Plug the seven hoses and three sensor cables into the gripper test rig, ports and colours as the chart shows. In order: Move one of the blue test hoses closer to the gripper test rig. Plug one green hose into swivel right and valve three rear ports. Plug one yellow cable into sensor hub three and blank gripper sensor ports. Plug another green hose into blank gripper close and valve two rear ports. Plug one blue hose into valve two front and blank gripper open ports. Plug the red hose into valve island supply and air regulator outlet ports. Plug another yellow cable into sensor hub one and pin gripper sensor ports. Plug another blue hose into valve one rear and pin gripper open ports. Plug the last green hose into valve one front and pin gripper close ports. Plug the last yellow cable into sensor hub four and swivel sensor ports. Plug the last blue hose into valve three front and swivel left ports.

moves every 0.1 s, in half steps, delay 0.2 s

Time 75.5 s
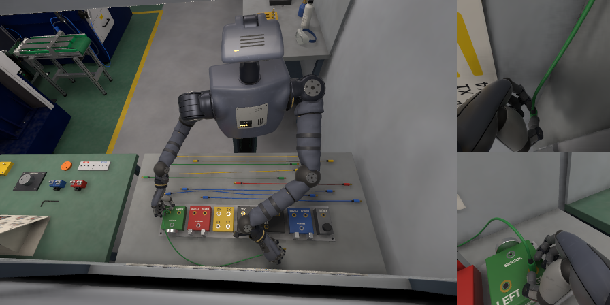C560 R404749307545572448427497432010t518529607i517565608m506543574r490541565l478539560e425715426 L537748265573568509485503599002t518466606i518442607m507456563r490458556l478458551e563690328

L483444518484488530500e534494500
L483448518485488532500t503479487i503518488
L481458519485490532500i504518489
L478468522485490532500
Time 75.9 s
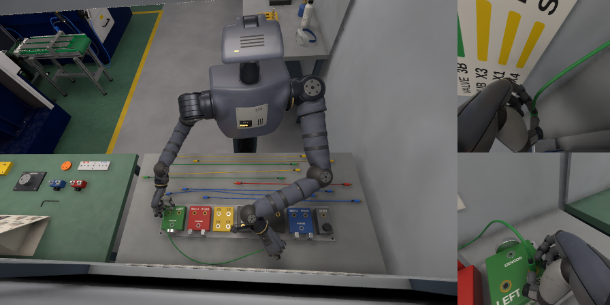C560 R404749307545572448427497432010t518529607i517565608m506543574r490541565l478539560e425715426 L531733269551586504474511596002t518466606i519442607m507455563r490457556l478458551e573688327

L474480525485488532500t502481488i504517490
L472486526485488532500t501485491i503513493m500500499r500500499
L472492526485490532500t501490494i502509496
L471496528485490532500
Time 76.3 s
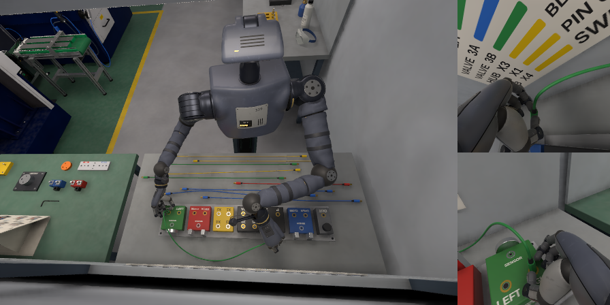C560 R404749307545572448427497432010t518529607i517565608m506543574r490541565l478539560e425715426 L526726274528596496463514592002t518466607i518443608m507455563r490457556l478458551e577691329

L471498528484490530500t501490494e507526521
L471498528484490530500e505526522
L469498529485490532500e504530526
L469498529485490532500
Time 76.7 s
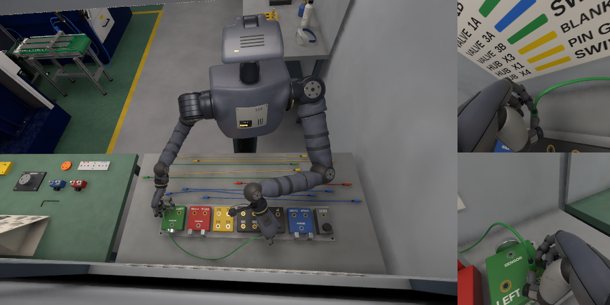C560 R404749307545572448427497432010t518529607i517565608m506543574r490541565l478539560e425715426 L518725279505599486452515587002t518466606i519443608m507455562r490457556l478458550e579697334

L471502528485490532500
L471510528483490533500
L472518526483490533500
L472526526485490532500
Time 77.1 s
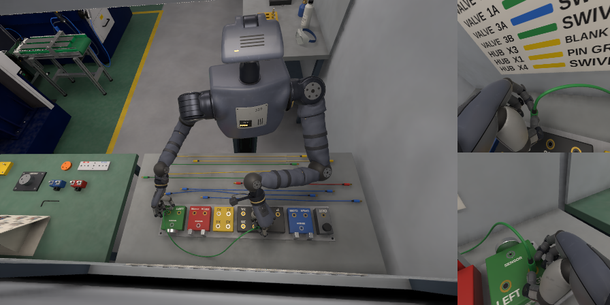C560 R404749307545572448427497432010t518529607i517565608m506543574r490541565l478539560e425715426 L511725284485596475444512582002t518466606i519443608m507455562r490457556l478458550e579704340

L474538525485490532500e506534544
L476546522484490530500e508530544
L486530515492494519500e505520530
hold
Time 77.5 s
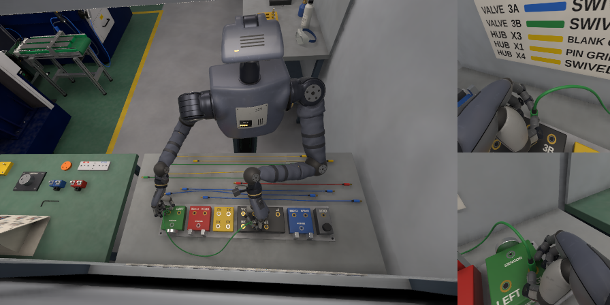C560 R404749307545572448427497432010t518529607i517565608m506543574r490541565l478539560e425715426 L504730290462584460434506575002t518466606i519443608m507455562r490457556l478458550e580713350

L500500500
hold
hold
hold
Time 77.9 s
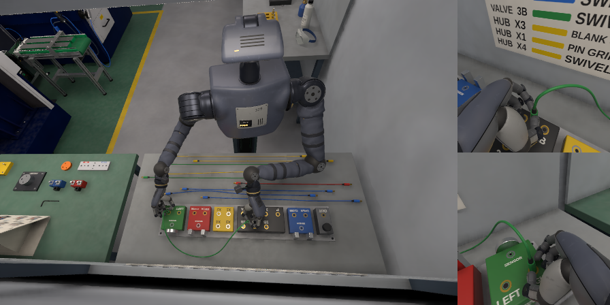C560 R404749307545572448427497432010t518529607i517565608m506543574r490541565l478539560e425715426 L502734292456579456432503573002t518466606i519443608m507455562r490457556l478458550e581715354

L483516493
L466532486
L469534489
L486526496t501488494i501511494m500500501
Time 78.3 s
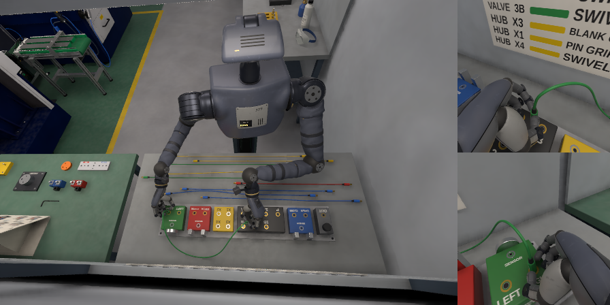C560 R404749307545572448427497432010t518529607i517565608m506543574r490541565l478539560e425715426 L499736291457579456432503573002t518466606i519443608m507455562r490457556l478458550e579716354

L498516501498500501500t501489494i501510494
L503510501t501490495i501509495
L502508499
L500508500
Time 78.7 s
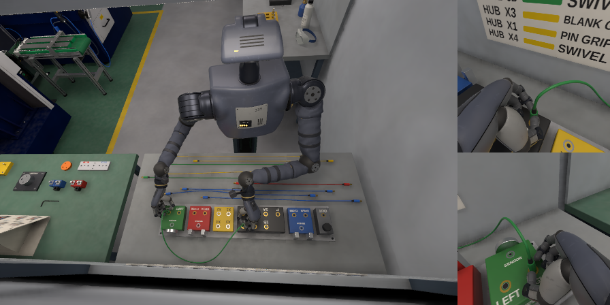C560 R404749307545572448427497432010t518529607i517565608m506543574r490541565l478539560e425715426 L496741289457579456432503573002t518466607i518443608m507455562r490457556l478458550e575717354

L498510501
L501510502t501489494i502510494
L501510502t501487493i502512493
Lt502485492i503513492
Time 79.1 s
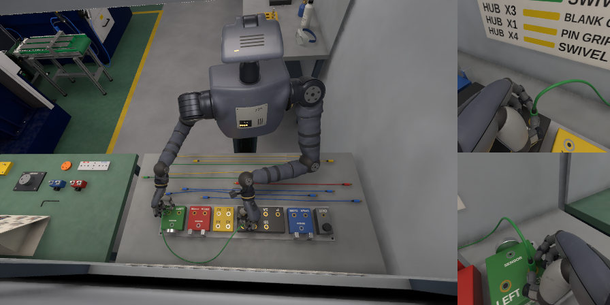C560 R404749307545572448427497432010t518529607i517565608m506543574r490541565l478539560e425715426 L496743289456578455432504573002t518466606i518443608m507455563r490457556l478458550e575717355

L500506500t501483491i503515491
Lt502481489i504517489
L500508500t503477485i505521486
L502516499t503475482i505523483e503498497
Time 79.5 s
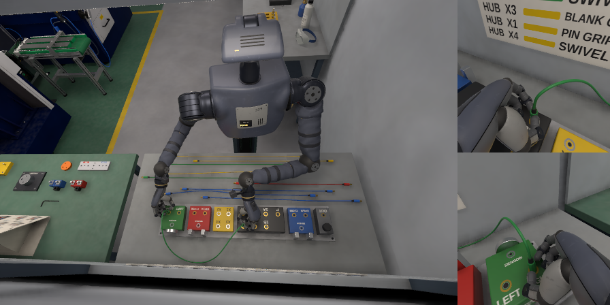C560 R404749307545572448427497432010t518529607i517565608m506543574r490541565l478539560e425715426 L496743290456578455432504573002t518466606i519442608m507455563r490457556l478458550e575717355

L501524497t503474482
L499524498
L499522498
L501524497
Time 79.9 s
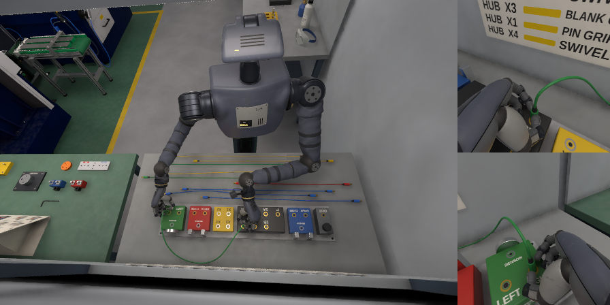C560 R404749308545572448427497432010t518529607i517565608m506543574r490541565l478539560e425715426 L496744289456578455432504573002t520465606i519442608m507455563r490457556l478458550e576717355

L502524499
L503524501
L503526501
hold
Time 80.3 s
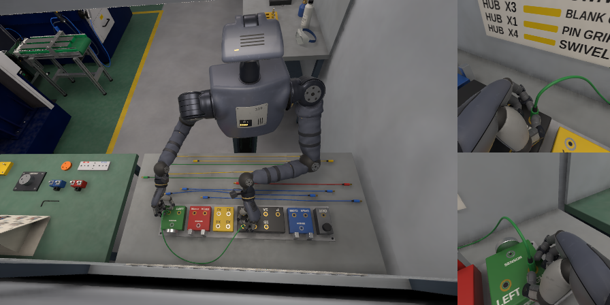C560 R404749308545572448427497432010t518529607i517565608m506543574r490541565l478539560e425715426 L496745289456577455432504573002t521465606i519442608m507455563r490457556l478458550e576717355

L499522498i505524482
hold
hold
hold
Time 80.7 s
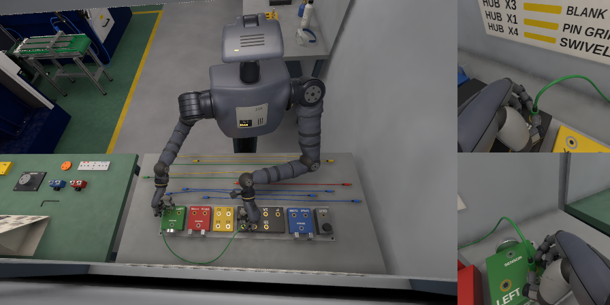C560 R404749308545572448427497432010t518529607i517565608m506543574r490541565l478539560e425715426 L496746290456578455432504573002t521465606i519442608m507455563r490457556l478458550e576718356

L499510498
L499502498
L499498498
L499494498
hold
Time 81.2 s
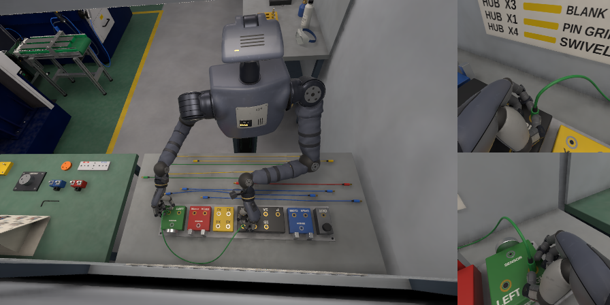C560 R404749308545572448427497432010t518529607i517565608m506543574r490541565l478539560e425715426 L496746290456578455432504573002t521465606i519442608m507455563r490457556l478458550e575718356

hold
hold
L499504498
L500512500t500480487i504519487
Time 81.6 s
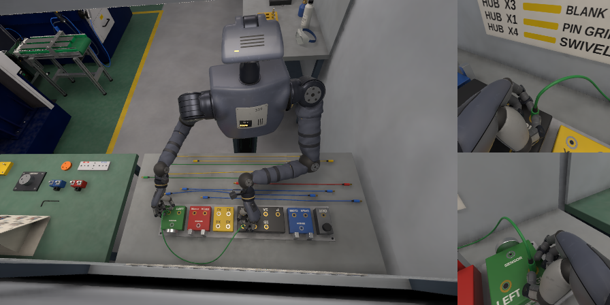C560 R404749307545572448427497432010t518529607i517565608m506543574r490541565l478539560e425715426 L496746290457579456432503573001t521465607i519443609m507455563r490457556l478458550e575718356

L500510500t500493496i501507496
L500506500t500501500i500499500
L500504500t500502500i500498500
L502500499t500504500i500496500
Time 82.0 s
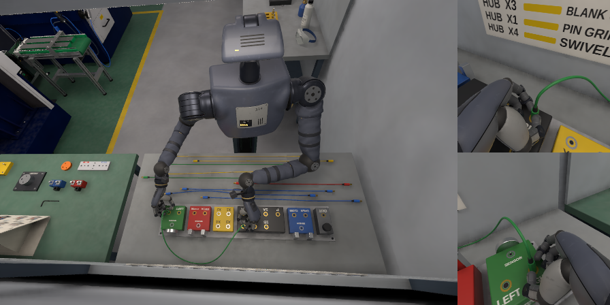C560 R404749308545572448427497432010t518529607i517565608m506543574r490541565l478539560e425715426 L496746290456578455432504573002t521465607i518443608m507455563r490457556l478458550e575718356

R497496503 L503496501t500505500i499496500
R494490506 L506490505t498506502i499494500m500501505r500502504l501502502
R489482512 L510480512t497502500i499496500m500502507l500502505e511494496
R485476519 L516472516m500502507r500502507l500501504e518494496
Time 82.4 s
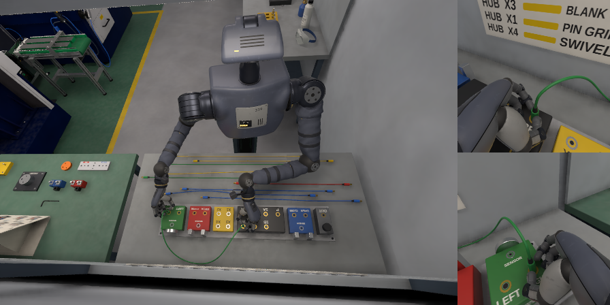C560 R404749307545572448427497432010t518529607i517565608m506543574r490541565l478539560e424715426 L496746290457578456432503573006t521468606i518440608m507455563r490457556l478458550e576718356

R479466526 L522462522m500500506r500500504l500501506e521496500
R474456531 L526454528m500500505r500500503e523496501
R469448535 L529446531r500500502l501501504e524494503
R468446538501498502500 L533440530499500498500r500500502e525492500
